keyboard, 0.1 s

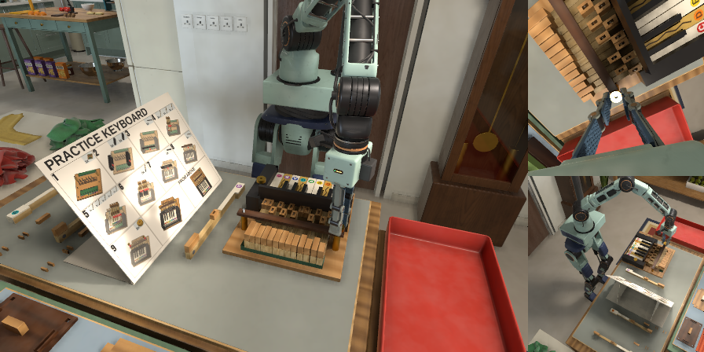R 165 475 564, 1 100 -1, 55 0 83, 23. Base. Camera 579, 0 54 84, 100 0 0

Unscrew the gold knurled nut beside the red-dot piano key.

> s1 q10 x12
